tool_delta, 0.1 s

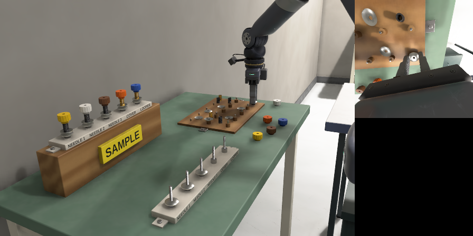R 258 382 1195, 0 100 0, 32 0 95, 26. Base. Camera 410, -2 35 94, 100 5 0

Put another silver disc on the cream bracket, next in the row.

R500498485500500500491 B500500500
